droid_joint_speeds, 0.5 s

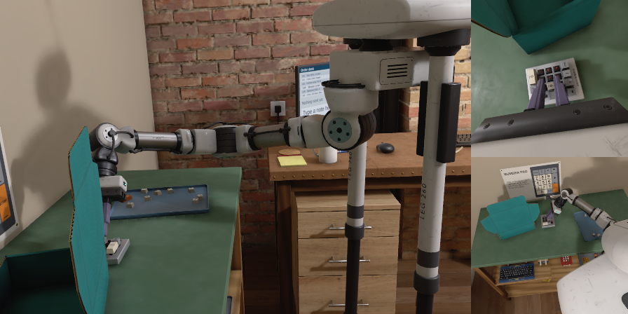R joints 54 77 -74 81 -78 78 -46, 853 -31 56, 19 58 -80, 94 -34 -2, 18. Torso joints 601. Base. Camera 832 965 475, -29 -92 -27, -95 31 -5

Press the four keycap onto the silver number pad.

[0.30, 0.12, 0.10, 0.05, 0.12, 0.24, -0.08, 0.84, 0.000, 0.000, 0.000, 0.000]
